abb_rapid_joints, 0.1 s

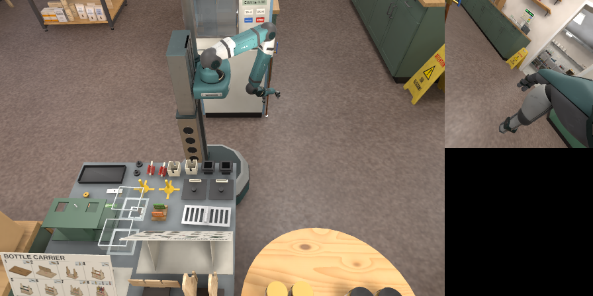R joints -28 74 126 -71 3, 417 209 737, 20 15 -97, 87 42 25, 88, tips 15 -5 125, 24 99 125, 6 98 125. Torso joints 714. Base. Camera 211 -1336 2067, -6 64 -76, 100 4 -5
MoveAbsJ [-28.1,73.7,126.1,-71.2,3.2], vmax, fine, tool0;
g_MoveTo 88.0;
Set_thumb [15.1,-4.6,124.6];
Set_index [23.8,98.5,125.4];
Set_middle [6.1,98.4,125.3];
Set_torso [713.8];
Set_base [0.0,0.0,0.0];

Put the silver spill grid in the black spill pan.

MoveAbsJ [-20.6,70.7,125.6,-67.2,2.8], vmax, fine, tool0;
g_MoveTo 87.9;
Set_thumb [14.8,-4.7,124.5];
Set_index [23.7,97.9,125.4];
Set_middle [6.1,98.3,125.3];
Set_base [0.2,0.0,0.0];
